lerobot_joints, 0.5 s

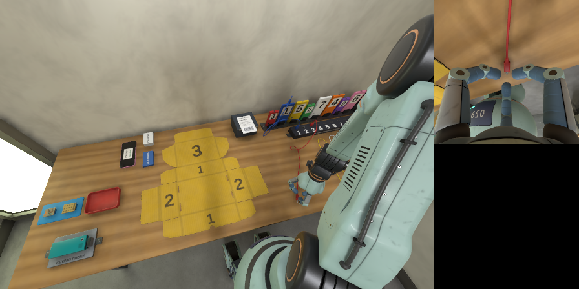R joints 42 30 137 12 17 96, 181 -203 809, -15 9 -99, -86 -50 8, 21, tips 0 -19 132, 16 9 132, -16 9 133. Torso joints 270. Base. Camera 43 193 1509, 56 -14 -81, -24 -97 0
{"j1.pos": 41.9, "j2.pos": 30.0, "j3.pos": 136.6, "j4.pos": 12.3, "j5.pos": 17.4, "j6.pos": 96.4, "grip.pos": 15, "thumb_x.pos": 0.0, "thumb_y.pos": -18.7, "thumb_z.pos": 132.4, "index_x.pos": 16.2, "index_y.pos": 9.0, "index_z.pos": 132.3, "middle_x.pos": -16.4, "middle_y.pos": 9.2, "middle_z.pos": 132.9, "t1.pos": 269.9, "forward.pos": 0.0, "left.pos": 0.0, "turn_left.pos": 0.0}

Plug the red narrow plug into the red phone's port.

{"j1.pos": 41.4, "j2.pos": 35.6, "j3.pos": 135.0, "j4.pos": 16.1, "j5.pos": 13.5, "j6.pos": 93.0, "grip.pos": 9, "thumb_x.pos": 0.0, "thumb_y.pos": -13.7, "thumb_z.pos": 132.4, "index_x.pos": 12.2, "index_y.pos": 7.0, "index_z.pos": 132.3, "middle_x.pos": -11.9, "middle_y.pos": 7.2, "middle_z.pos": 132.1, "t1.pos": 269.8, "forward.pos": 0.0, "left.pos": -0.1, "turn_left.pos": 0.0}
